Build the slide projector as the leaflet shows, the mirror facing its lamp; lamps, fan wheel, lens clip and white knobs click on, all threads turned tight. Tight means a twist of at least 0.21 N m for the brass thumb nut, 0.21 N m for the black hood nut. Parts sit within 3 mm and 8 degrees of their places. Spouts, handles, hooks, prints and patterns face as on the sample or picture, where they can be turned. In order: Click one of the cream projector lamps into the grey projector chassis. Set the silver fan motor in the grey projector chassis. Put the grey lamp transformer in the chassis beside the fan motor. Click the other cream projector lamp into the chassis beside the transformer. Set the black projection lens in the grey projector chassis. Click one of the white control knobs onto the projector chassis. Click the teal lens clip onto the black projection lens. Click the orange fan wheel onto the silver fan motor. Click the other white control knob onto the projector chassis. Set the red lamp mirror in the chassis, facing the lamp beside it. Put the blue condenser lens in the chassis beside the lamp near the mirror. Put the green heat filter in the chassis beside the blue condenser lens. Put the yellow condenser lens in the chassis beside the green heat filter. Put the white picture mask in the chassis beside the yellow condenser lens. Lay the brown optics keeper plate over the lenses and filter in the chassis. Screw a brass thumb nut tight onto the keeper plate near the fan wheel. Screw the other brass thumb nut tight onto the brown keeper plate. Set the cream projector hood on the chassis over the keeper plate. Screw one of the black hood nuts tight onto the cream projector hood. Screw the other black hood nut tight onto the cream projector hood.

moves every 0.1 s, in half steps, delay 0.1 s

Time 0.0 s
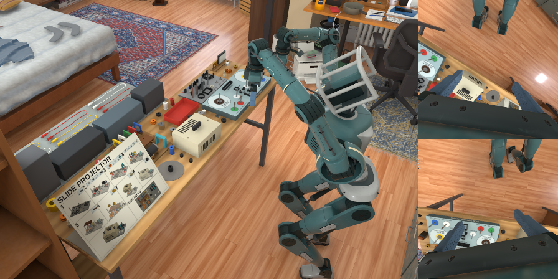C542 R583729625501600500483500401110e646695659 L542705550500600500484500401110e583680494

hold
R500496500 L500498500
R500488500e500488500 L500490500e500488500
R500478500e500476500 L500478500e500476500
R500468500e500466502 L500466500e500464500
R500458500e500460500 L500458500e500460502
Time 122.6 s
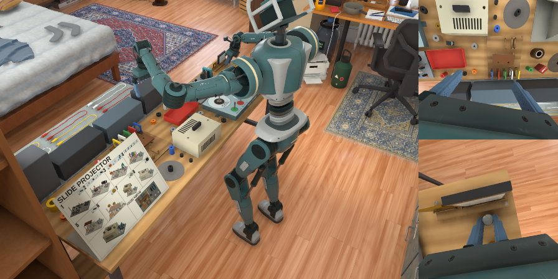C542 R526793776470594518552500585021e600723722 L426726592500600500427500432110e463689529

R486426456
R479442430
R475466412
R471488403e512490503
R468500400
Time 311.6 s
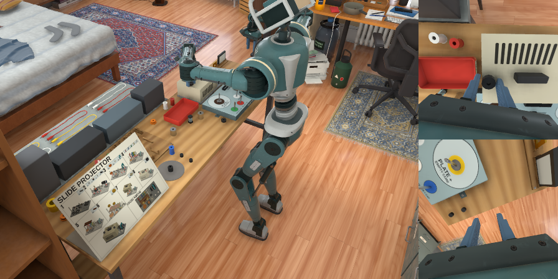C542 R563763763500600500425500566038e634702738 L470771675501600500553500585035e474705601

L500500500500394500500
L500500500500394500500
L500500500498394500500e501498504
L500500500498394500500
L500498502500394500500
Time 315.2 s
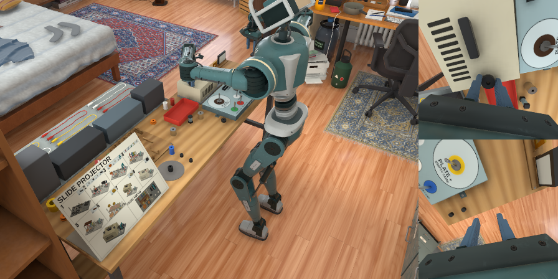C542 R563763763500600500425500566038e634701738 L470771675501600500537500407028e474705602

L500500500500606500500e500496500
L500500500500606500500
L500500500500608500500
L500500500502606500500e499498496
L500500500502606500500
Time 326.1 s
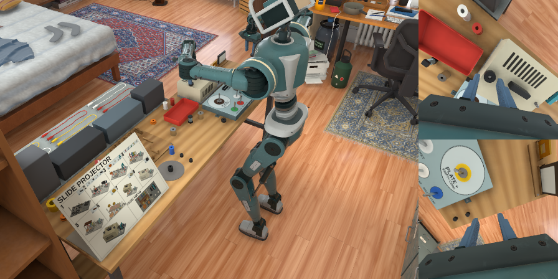C542 R560764751500600500422500563046e633702739 L470763671500600500516500599037e471701597

R459504392500490500500 L501486389e467484394
R461504392498490500500 L503494388e476488392
R463506393498490500500 L503500388e487490390
R461506392500490500500 L502504385499498498500
R461506394500492500500 L502504387
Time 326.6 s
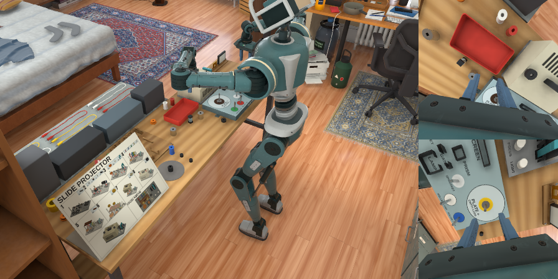C542 R550765722500600500417500555046e622707742 L471761642500600500516500599037e466698567

R463506395498492500500 L503504388
R461506392498490500500e410528508 L504504386
R461504394500490502500e403526502 L502504387
R461504394500490502500e397528494 L501504389
R461504394498490500500e387530484 L501504389
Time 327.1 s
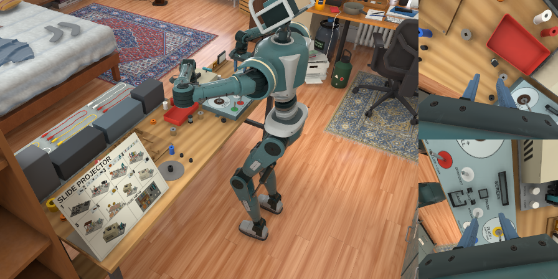C542 R540767694500600500412500548046e597715743 L472762612501600500515500599037e473699537

R461504392498490500500 L501502389500498500500
R461506392500492500500 L503502390
R461506392500492500500 L503504388
R463506393498490500500 L501504389
R463504395498490500500 L501502391
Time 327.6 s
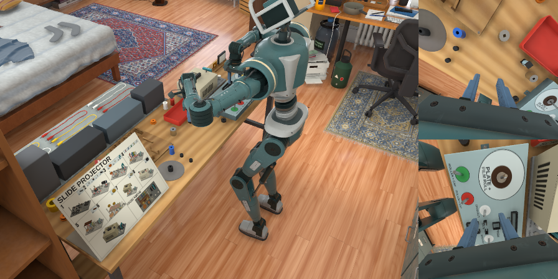C542 R530768665501600500409501540046e566722730 L473763582500600500515500599037e494700510

R461506394500490502500 L501502398
R463510395500490502500 L501502416
R463516393500490500500 L499502440
R462526397500490500500 L500502471
R465540404498490501500
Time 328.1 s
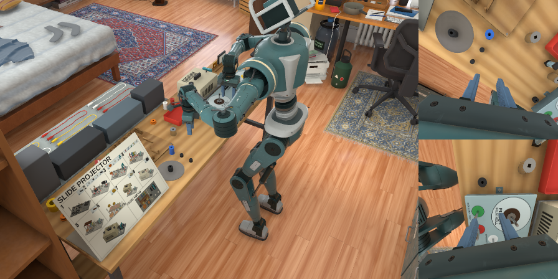C542 R521772636501600500405501532046e544726707 L474763562501600500515500599037e512700499

R473564424498494501500 L500500500
R482580446498496501500
R490576473
R497556493500498500500
R500532502
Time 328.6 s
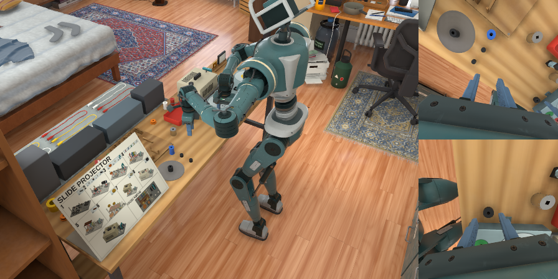C542 R517789624501600500404501528046e541734695 L474763562501600500515500599037e512700499

hold
hold
hold
R500514500
R500530500500500502500
R502534500
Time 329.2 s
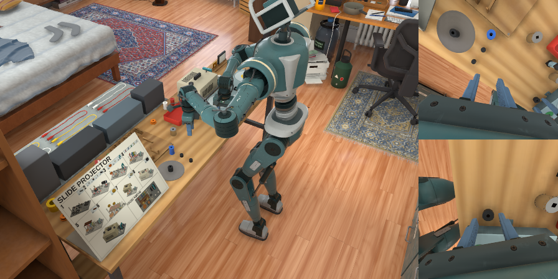C542 R517792624500600500404500528046e541735695 L474763562501600500515500599037e512700499

R500530502
R500518500
hold
hold
R500500500500500500460
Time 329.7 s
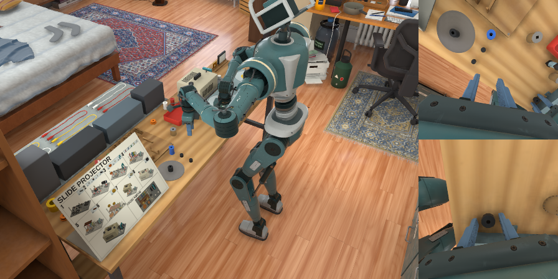C542 R517797624500600499404500528046e542737695 L474763562501600500515500599037e512700499

R500500500500500500460
R500500500500500500460
R500500500500500500466
hold
hold
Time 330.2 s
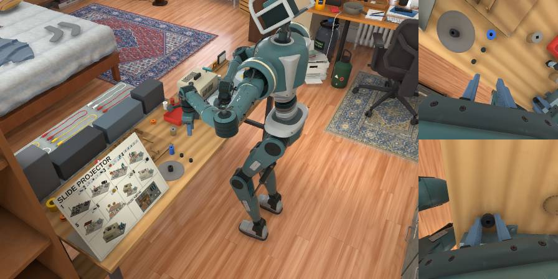C542 R517797624500600499404500528028e542737695 L474763562501600500515500599037e512700499

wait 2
R500474500
R498444501
R492418508500496500500
R487408520500490500500
R476418542500480500500
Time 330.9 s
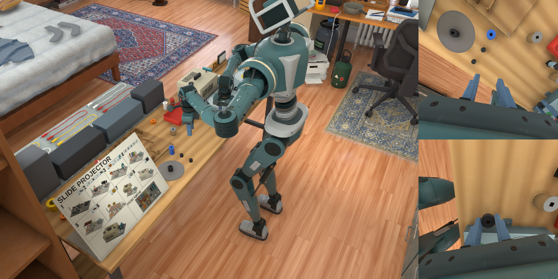C542 R516784625499600499403500526028e540729698 L474763562501600500515500599037e512700499

R465438562500470498500
R464456576500464498500e517466551
R467470581500464500500
R473482582500464500500
R472486584500464500500
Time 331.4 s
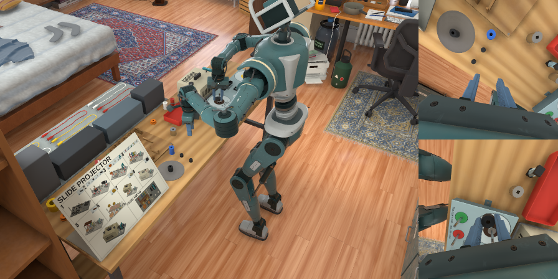C542 R507771643500600499400500498028e544720711 L474763562501600500515500599037e512699499

R476490585500464500500
R478492585500464500500
R480492586502462500500
R481492584502462500500
R482492584500464500500
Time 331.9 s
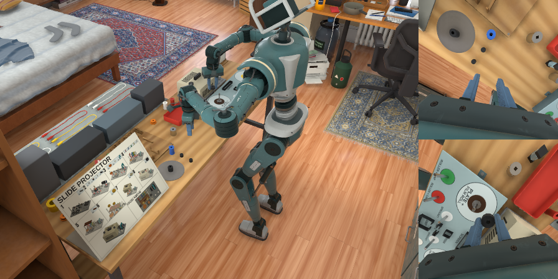C542 R501768666500600499407500464028e552714722 L474763562501600500515500599037e512699499

R484494587500464500500
R484492587500464500500
R484492587502464500500
R486494585502462500500
R488494586500462500500
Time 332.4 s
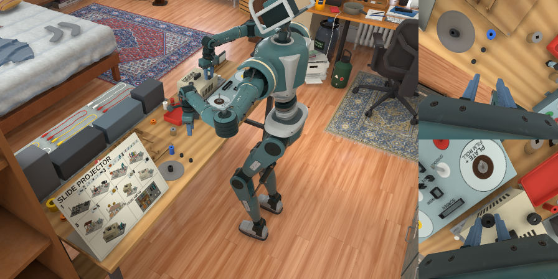C542 R496766686500600499421500438028e559711729 L474763562501600500515500599037e512699499

R488494586500464500500
R487496581500466500500
R490502568500470500500
R495508546502480500500
R497508522502490500500
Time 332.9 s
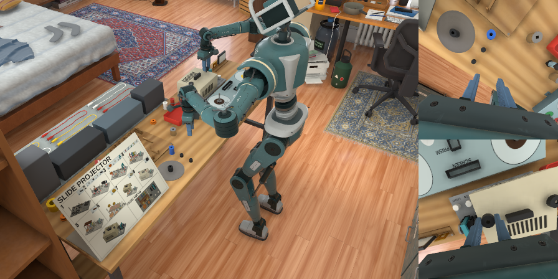C542 R492766709501600499446499416028e564709733 L474763562501600500515500599037e512699499

R499502506
hold
R500500500
R500502500
R500508500
R500514498
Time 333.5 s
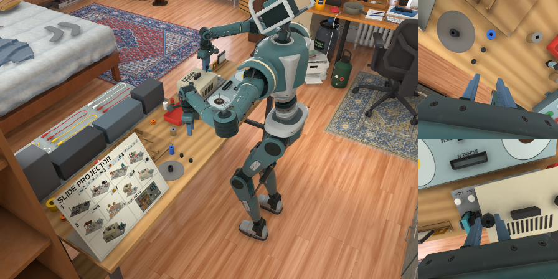C542 R492767711500600499448500414028e564709733 L474763562501600500515500599037e512699499

R500518498
R500518500
hold
hold
R500500500
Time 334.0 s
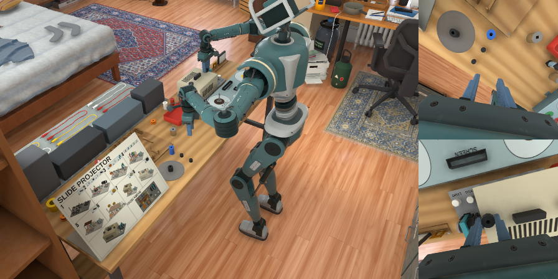C542 R492770711500600499448499414028e564711732 L474763562501600500515500599037e512699499

hold
R500500500500506500508
R500500500500544500500
R500500500500586500500
R500500500500606500500
R500500500500610500500
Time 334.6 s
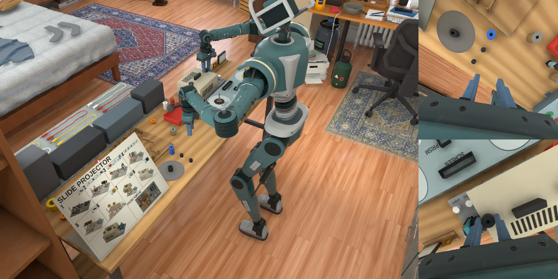C542 R492770711500600499418500442028e564712732 L474763562501600500515500599037e512699499

R500500500500612500500
R500500500500610500500
R500502500500610500500
R500502500500610500500
R498502500500610500500
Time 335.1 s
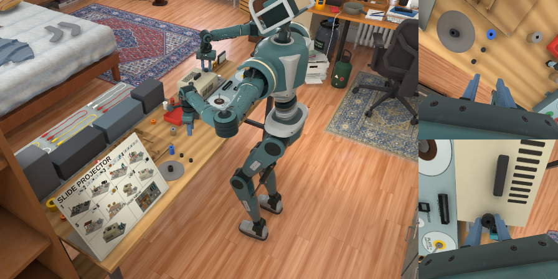C542 R492770711500600500408500539028e565714732 L474763562501600500515500599037e512699499

R498502500500610500500
R498502500500612500500
R498502500500612500500
R498502500500610500500
R498502501500610500500
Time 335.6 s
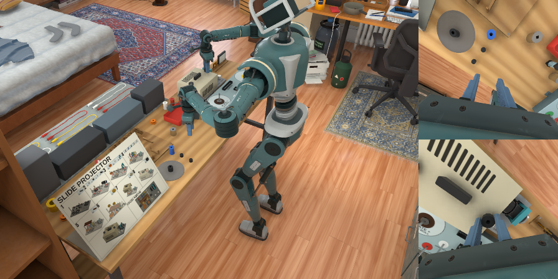C542 R493770710500600500485500599028e565716732 L474763562501600500515500599037e512699499

R498502501500610500500
R498502501500610500500
R498502501500610500500
R498502501500612500500
R498502501500612500500
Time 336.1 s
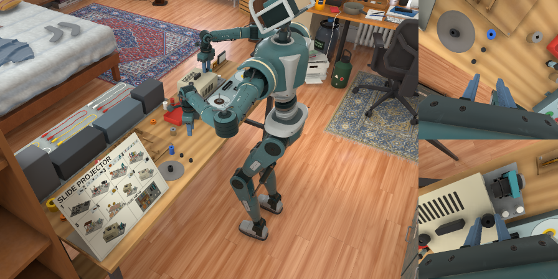C542 R493770710501600499576500565028e565719731 L474763562501600500515500599037e512699499

R497502503502610500500
R499502504502612500500
R499502504500610500500
R499502504500610500500
R500502502500606500500
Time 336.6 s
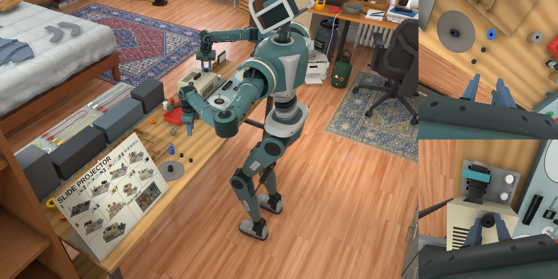C542 R492770710500600499596499471028e565722730 L474763562501600500515500599037e512699499

R500502502500578498500
R501502502500536498510
R501502502500476500507
R501502502500424500500
R500498500500398500500
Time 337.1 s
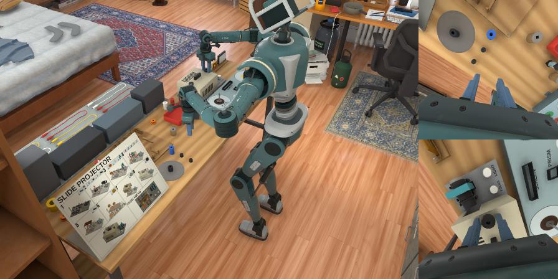C542 R492771711501600499583499445035e565723729 L474763562501600500515500599037e512699499

R498498500500394500500
R498500500500394500500
R500500500500394500500
R500500500500392500500
R500500500500394502500
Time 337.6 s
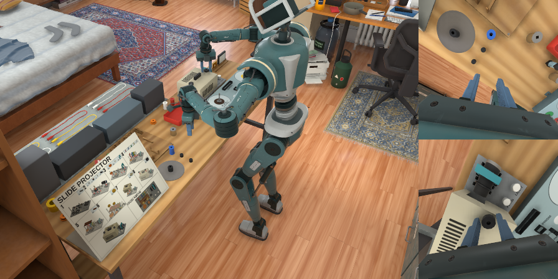C542 R492771711501600500592499538035e564719730 L474763562501600500515500599037e512699499

R500500500498394500500
R500500500500394500500
R500500500500396500500
R500500500500394500500
R500500500500394500500
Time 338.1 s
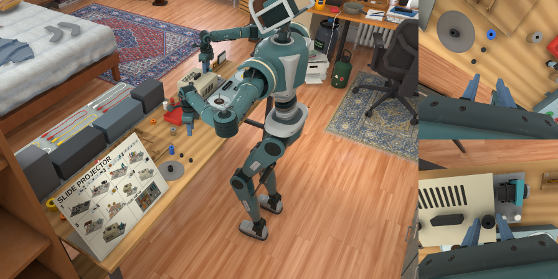C542 R492771710500600500521500598035e564717731 L474763562501600500515500599037e512699499

R500500500500394500500
R500498500500394500500
R500500500498394500500
R500500500498394500500
R500500502500394502500
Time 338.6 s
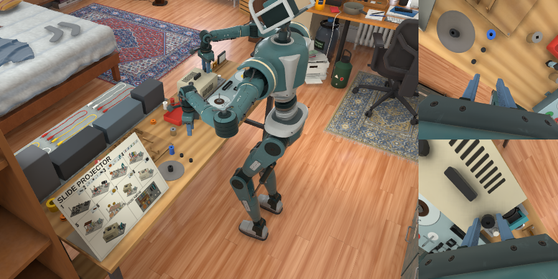C542 R492771710501600499430501572035e564714732 L474763562501600500515500599037e512699499

R500500500500392502500
R500500500500392500500
R500500500500394500500
R500500500500396500500
R500500500500396500500
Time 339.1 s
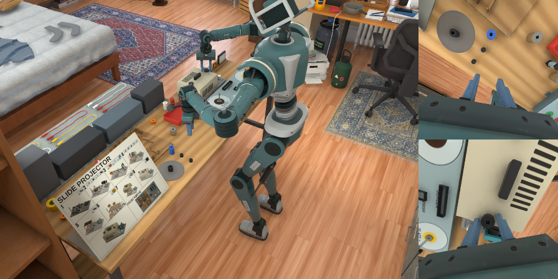C542 R492771711500600499402500482035e565713732 L474763562501600500515500599037e512699499

R500500500500394500500
R500500500500394500500
R500500500500394500500
R500500500500394500500
R500500500500398500490
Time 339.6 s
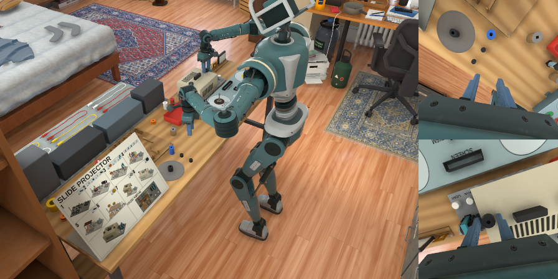C542 R492771711500600499460499408035e564711732 L474763562501600500515500599037e512699499

R500500500500426500500
R500500500500456500500
R500500502500482500500
hold
hold
